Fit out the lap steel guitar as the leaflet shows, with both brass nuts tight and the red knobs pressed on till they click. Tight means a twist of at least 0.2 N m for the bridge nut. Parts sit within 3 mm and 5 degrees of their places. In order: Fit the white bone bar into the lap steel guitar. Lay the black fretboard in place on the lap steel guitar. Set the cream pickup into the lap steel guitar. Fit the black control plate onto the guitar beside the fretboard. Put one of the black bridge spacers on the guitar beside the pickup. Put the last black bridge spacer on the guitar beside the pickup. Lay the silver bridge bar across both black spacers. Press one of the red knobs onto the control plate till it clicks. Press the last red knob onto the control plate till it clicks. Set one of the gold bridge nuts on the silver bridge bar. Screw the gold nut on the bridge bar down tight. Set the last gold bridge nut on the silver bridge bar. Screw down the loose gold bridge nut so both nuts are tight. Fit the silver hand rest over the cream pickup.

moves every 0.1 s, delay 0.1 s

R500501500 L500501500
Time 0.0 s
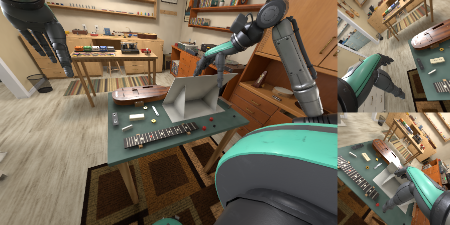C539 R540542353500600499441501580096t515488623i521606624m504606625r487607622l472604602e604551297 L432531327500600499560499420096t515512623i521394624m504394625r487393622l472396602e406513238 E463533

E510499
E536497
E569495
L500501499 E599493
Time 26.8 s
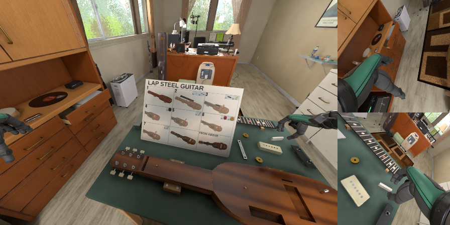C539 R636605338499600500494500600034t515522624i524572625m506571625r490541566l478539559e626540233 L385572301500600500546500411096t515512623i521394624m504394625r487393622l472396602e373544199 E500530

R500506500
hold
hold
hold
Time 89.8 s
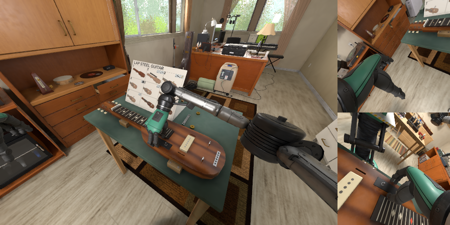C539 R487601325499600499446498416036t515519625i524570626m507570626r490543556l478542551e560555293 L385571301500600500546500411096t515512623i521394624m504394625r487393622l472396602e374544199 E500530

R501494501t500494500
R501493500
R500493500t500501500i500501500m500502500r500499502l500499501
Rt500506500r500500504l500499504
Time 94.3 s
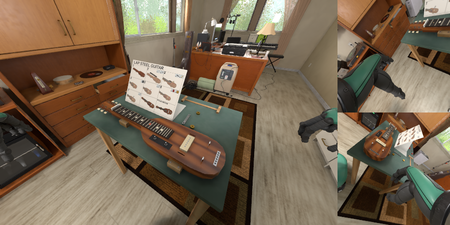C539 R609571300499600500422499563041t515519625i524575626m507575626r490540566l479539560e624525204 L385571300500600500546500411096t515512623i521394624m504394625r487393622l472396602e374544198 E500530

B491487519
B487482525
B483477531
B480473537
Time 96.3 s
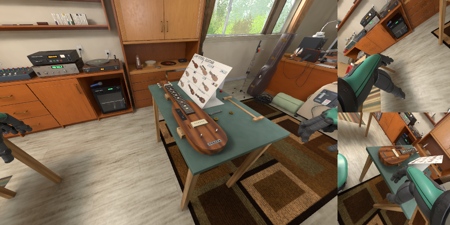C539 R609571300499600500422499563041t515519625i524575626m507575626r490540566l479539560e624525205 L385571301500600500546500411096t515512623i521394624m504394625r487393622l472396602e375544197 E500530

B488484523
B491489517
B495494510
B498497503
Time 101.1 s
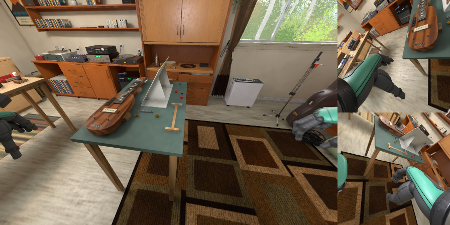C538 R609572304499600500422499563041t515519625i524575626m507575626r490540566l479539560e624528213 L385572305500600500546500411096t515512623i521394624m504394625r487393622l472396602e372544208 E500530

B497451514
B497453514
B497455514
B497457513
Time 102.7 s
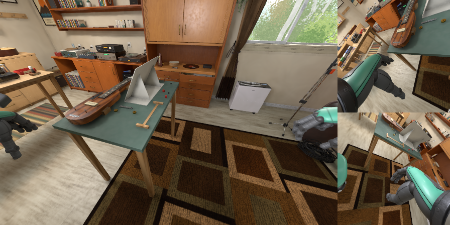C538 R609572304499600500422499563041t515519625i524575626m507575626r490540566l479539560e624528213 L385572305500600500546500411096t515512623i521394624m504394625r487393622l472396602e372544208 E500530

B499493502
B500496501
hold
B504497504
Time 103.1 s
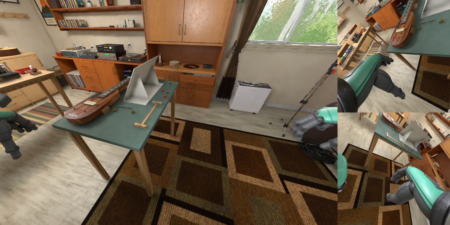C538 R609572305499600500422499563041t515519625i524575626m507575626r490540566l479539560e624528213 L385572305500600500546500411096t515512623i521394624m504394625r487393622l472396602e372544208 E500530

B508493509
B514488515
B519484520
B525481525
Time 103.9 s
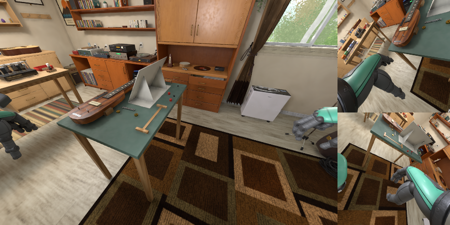C538 R609572305499600500422499563041t515519625i524575626m507575626r490540566l479539560e625528213 L385572305500600500546500411096t515512623i521394624m504394625r487393622l472396602e372544208 E500530

B544466545
B547464548
B550463550
B551463552
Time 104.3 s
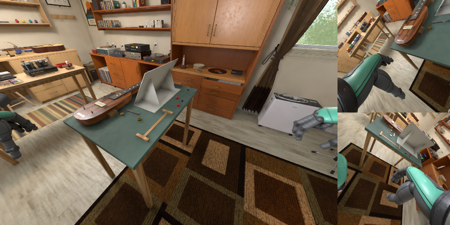C538 R609572304499600500422499563041t515519625i524575626m507575626r490540566l479539560e626528216 L385572305500600500546500411096t515512623i521394624m504394625r487393622l472396602e374544207 E500530

B555461554
B552461553
B549462551
B548463550
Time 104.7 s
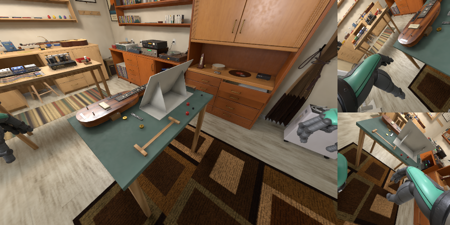C539 R609572300499600500422499563041t515519625i524575626m507575626r490540566l479539560e623526204 L385572300500600501546500411096t515512623i521394624m504394625r487393622l472396602e373545199 E500530

B547464548
B546466546
B543468544
B539471540
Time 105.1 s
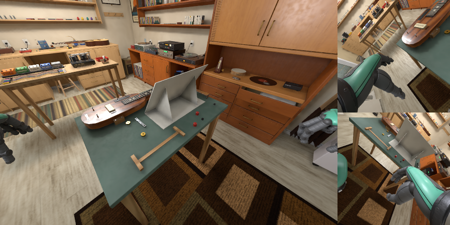C539 R609572300499600500422499563041t515519625i524575626m507575626r490540566l479539560e624526207 L385572300500600500546500411096t515512623i521394624m504394625r487393622l472396602e375545198 E500530

B535473536
B531476532
B526479527
B521483522
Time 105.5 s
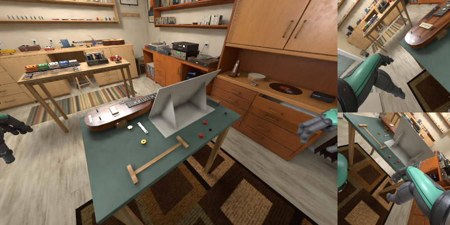C539 R609572300499600500422499563041t515519625i524575626m507575626r490540566l479539560e624526206 L385572300500600500546500411096t515512623i521394624m504394625r487393622l472396602e374545198 E500530

B516487517
B511492511
B505496505
hold
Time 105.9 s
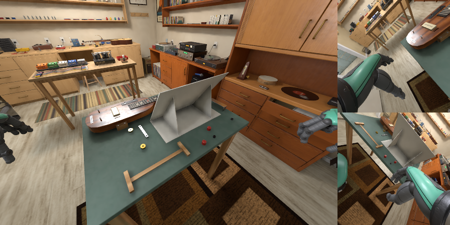C539 R609572300499600500422499563041t515519625i524575626m507575626r490540566l479539560e623526204 L385572300500600500546500411096t515512623i521394624m504394625r487393622l472396602e373545198 E500530

hold
hold
hold
hold
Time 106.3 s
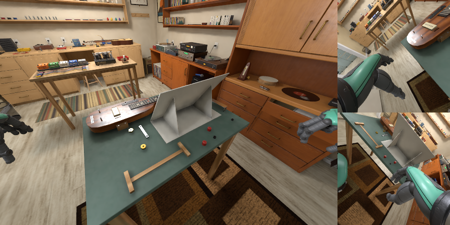C539 R609572300499600500422499563041t515519625i524575626m507575626r490540566l479539560e623526204 L385572301500600500546500411096t515512623i521394624m504394625r487393622l472396602e374545199 E500530

hold
Li499500500m500510500r500504501
Li497500500m500534493r500524499l501512505
Li495500500m501555471r501558481l505543504
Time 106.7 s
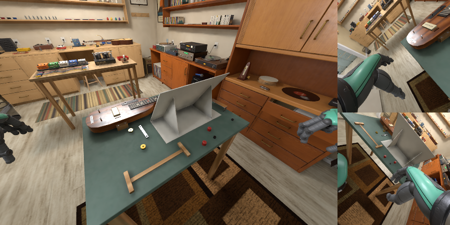C539 R609572300499600500422499563041t515519625i524575626m507575626r490540566l479539560e623526204 L385572301500600500546500411096t515512623i520394624m504408624r487402623l472399604e374545199 E500530

Li495500500m502548457r502559455l507562480
Lm502526462r503537451l505549456
Lm501507480l503521459
Lm500502493
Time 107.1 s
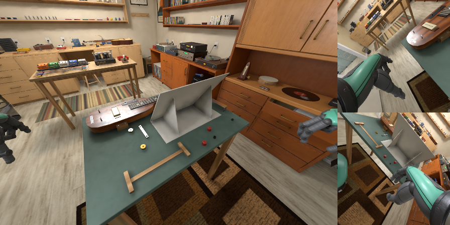C539 R609572300499600500422499563041t515519625i524575626m507575626r490540566l479539560e623526204 L385572300500600500546500411072t515512623i515395624m506456579r490461573l479462568e374545199 E500530

Lm500500495r500500497l500499492
Lr500499496l500499496
Lr500499496l500499497
hold
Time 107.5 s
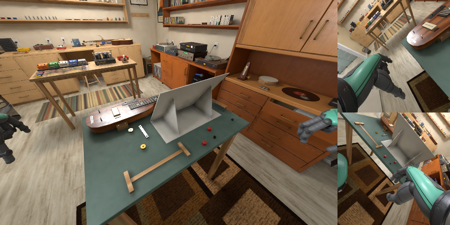C539 R609572300499600500422499563041t515519625i524575626m507575626r490540566l479539560e623526204 L385572300500600500546500411072t515512623i515395624m506456575r490460567l479461560e374545199 E500530

hold
hold
hold
L510503502500502500500t500497501i500508502
L521505505500505500500t500492502i500514502
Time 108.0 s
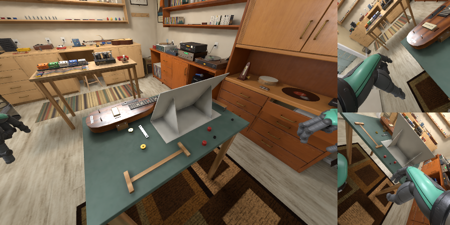C539 R609572300499600500422499563041t515519625i524575626m507575626r490540566l479539560e623526204 L387572301500600500545500411071t515512623i515396624m506456575r490460566l479461560e373545199 E500530

L534508509500508500500t500489501i500516497
L543510511500511500500t500488500i500512493
L549511513500512500500t500491498i500510486
L551511513500513500500t500491493i501511486
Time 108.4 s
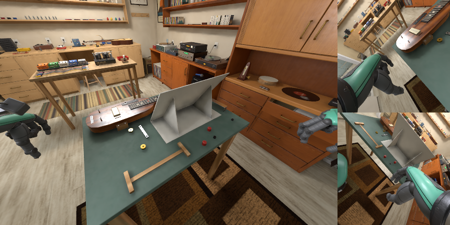C539 R609572300499600500422499563041t515519625i524575626m507575626r490540566l479539560e623526204 L407576306500600500530500405044t515496624i515419614m506456574r490460566l479461560e371542207 E500530

L552512513500513500500t500488485i501510490
L552511513500513500500t501489485i501503496
L552511513500513500500t500490489i500502499
L552511513500513500500t499498502i501505499m500500499r500500499l500500499
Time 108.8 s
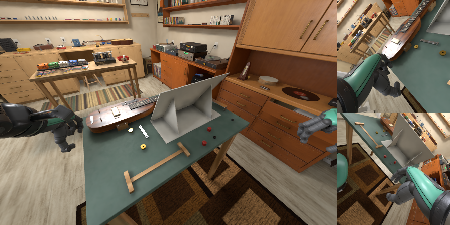C539 R609572300499600500422499563041t515519625i524575626m507575626r490540566l479539560e623526204 L429581311499600499511499401027t516482608i516425608m506456574r490460566l479461560e369538225 E500530

L552512513500513499500t500489501i502515495m500500497r500500497l500500498
L552512514501513499500t500496497i500503499m500501500r500500499l501500500e510492550
L552511514501513500500t501486491i501508497m500500499r500500499l501500499
L552510513501513500500t500508498i499492502m500500502r500500502l500500501
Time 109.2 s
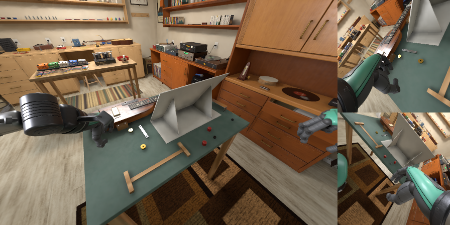C539 R609572300499600500422499563041t515519625i524575626m507575626r490540566l479539560e623526204 L449585316500600500494500400015t516475606i518434605m506457573r490460565l479461559e374536247 E500530

L552512512500513500500t500505500i499493502r500500501
L551512513500513500500
L552511514500513499500e529496543
L552511513501513499500e530496539
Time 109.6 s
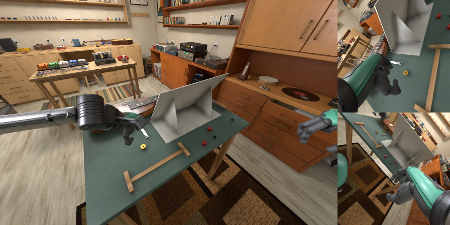C539 R609572300499600500422499563041t515519625i524575626m507575626r490540566l479539560e623526204 L471590322500600499474499403023t516480606i517427607m506456574r490460566l478461559e385535268 E500530

L552510513501513500500
L552511513500513500500
L552511514500513499500
L551511514501513499500e538502526
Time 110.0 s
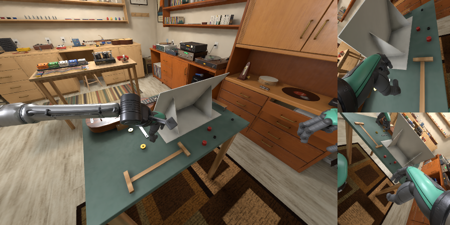C539 R609572300499600500422499563041t515519625i524575626m507575626r490540566l479539560e623526204 L497594328500600499454499411023t516480606i517427607m506456575r490460566l478461559e401536283 E500530

L551510514501513499500e539501523
L551511513501513499500e542503521
L551512513500513500500
L551511514501513500500
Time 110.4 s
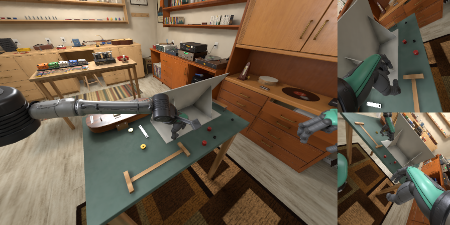C539 R609571300499600500422499563041t515519625i524575626m507575626r490540566l479539560e623526204 L519599333499600499437499422023t516480606i517427607m506456575r490460566l478461559e419538292 E500530

L551510515501513499500
L551511514501513499500e547507508
L551511514501513499500e551507505
L550512514501512499500
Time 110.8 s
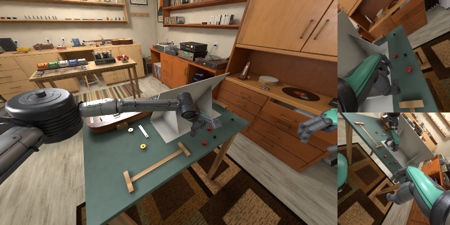C539 R609572300499600500422499563041t515519625i524575626m507575626r490540566l479539560e623526204 L538603338499600499425499434023t516480606i517427607m506456575r490460566l478461559e440542296 E500530

L546513514501511499500e549519496
L539516512500510500500e546522492
L528520509500507499500
L517522506501504499500
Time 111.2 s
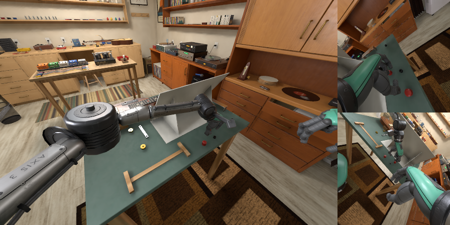C539 R609572300499600500422499563041t515519625i524575626m507575626r490540566l479539560e623526204 L557611342500600499416499446023t516480606i517427607m506456575r490460566l478461559e460551293 E500530

L507518505
L502514503501501500500
hold
L499504500
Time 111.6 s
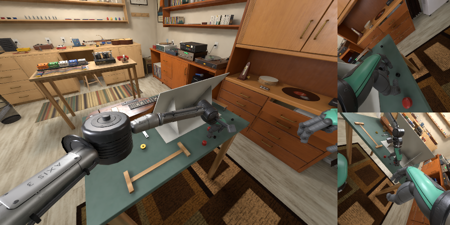C539 R609572300499600500422499563041t515519625i524575626m507575626r490540566l479539560e623526204 L558615343500600500415499447023t516480606i517427607m506456575r490460566l478461559e465554291 E500530

hold
hold
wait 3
L500504501t501495500i500505500
L500507501
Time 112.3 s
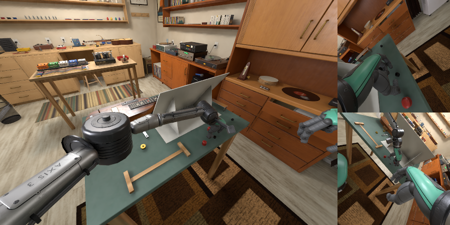C539 R609572300499600500422499563041t515519625i524575626m507575626r490540566l479539560e623526204 L558615343500600500415500447023t516479606i517427607m506456575r490460566l478461559e464554291 E500530

L500510500500500499500i501505500
L500511500t500498500i500505500
L500510500i500505500
L500507500t500498500i500505500
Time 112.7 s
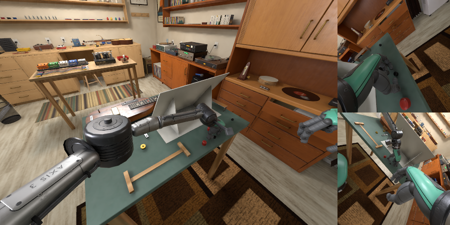C539 R609572300499600500422499563041t515519625i524575626m507575626r490540566l479539560e623526204 L558619343500600500415500447015t517474606i517434608m506456574r490460566l478461559e465556290 E500530

Lt501497500i501505500
Lt501496500i501505500
Lt500496500i500505500
Lt500496500i500505500
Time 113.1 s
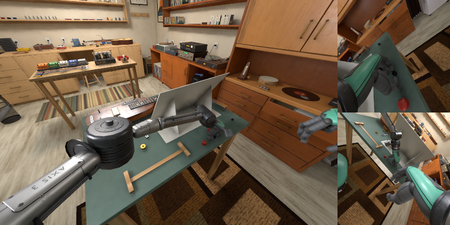C539 R609572300499600500422499563041t515519625i524575626m507575626r490540566l479539560e623526204 L558620343500600500415500447008t518471606i518440608m506456574r490460566l478461559e465557290 E500530

Lt500497500i500505500
Lt500497500i501505500
Lt500500499i500501499m500500499
Lt501497498i501503497m500500497r500500498l501500498
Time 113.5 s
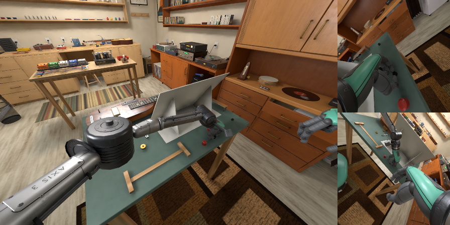C539 R609572300499600500422499563041t515519625i524575626m507575626r490540566l479539560e623526204 L558620343500600500415500447004t517468607i519443609m506456574r490460566l478461559e465557290 E500530

Lr500500497
Lt501496498i501504498m500500497r500500497l501500497
L500500500i501505498m500500497r500500497
L500494499t499497499m500500497r500500497l500500498
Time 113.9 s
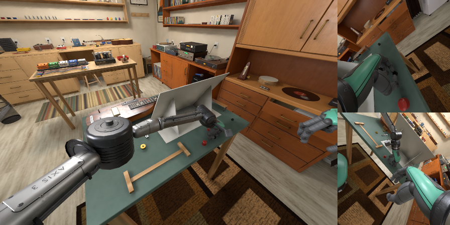C539 R609572300499600500422499563041t515519625i524575626m507575626r490540566l479539560e623526204 L558620343500600500415500447002t518466606i519443608m506456571r490460563l479461557e465557290 E500530

L499487499m500500497r500500497l500500498
L493482498m500500497r500500497l500500498
L487480495t500497498m500500497r500500497l500499498
L477482491e467485510
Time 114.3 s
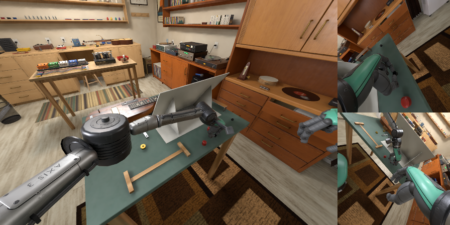C539 R609572300499600500422499563041t515519625i524575626m507575626r490540566l479539560e623526204 L556614343500600500415500447002t517466606i519443608m506456567r490460559l479460554e459554292 E500530

L468487488m500500497r500499498l500499498
L460493485500499500500
L455498482
L451499481499499501500m500499499r499499499l500499499e446493498
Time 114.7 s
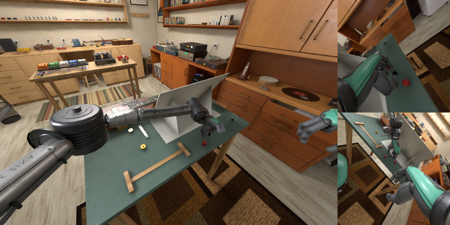C539 R609572300499600500422499563041t515519625i524575626m507575626r490540566l479539560e623526204 L539609336501600501416501446002t517466606i519443608m506456564r491459557l478459552e439550295 E500530

L449500480e446492493
L448500480e447494489
L449500480499499500500r500498499e448495484
L449502480e450495480
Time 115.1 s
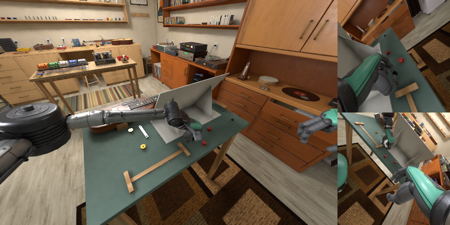C539 R609572300499600500422499563041t515519625i524575626m507575626r490540566l479539560e623526204 L518608328501600501416501445002t517466606i519443608m506455563r490458556l478458551e416548290 E500530

L449501480e451494476
L447501483499499501500e453494473
L447499488e455494469
L447498496499498500500e460492467
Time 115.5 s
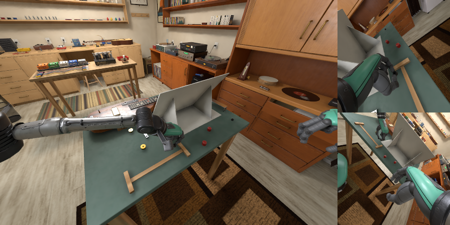C539 R609572300499600500422499563041t515519625i524575626m507575626r490540566l479539560e623526204 L498607321501600501417501444002t517466606i519443608m506455563r490457556l478458551e396546279 E500530

L447497503499498500500e465491467
L447496512499497501500e472491470
L449495518499497501500e479494474
L451494523500497500500e484493478
